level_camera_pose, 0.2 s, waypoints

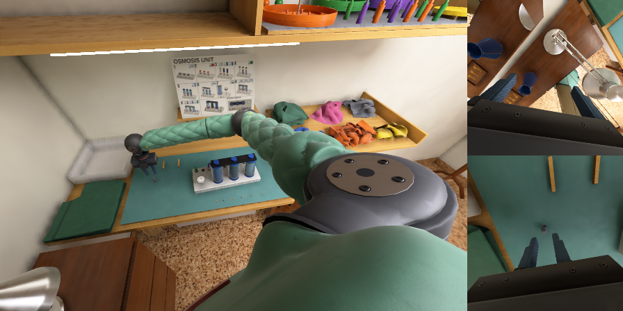R -435 744 581, 0 100 0, 97 0 24, 29. L -638 326 -115, 0 100 0, 73 0 68, 110. Base. Head -43 46. Camera 839, 1 73 69, 100 -1 0
R391686395500600500597500524029 L341582221500600500573500568110 B500500500 E500500

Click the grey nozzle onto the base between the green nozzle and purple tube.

R391688395499600500597501524029 E501500
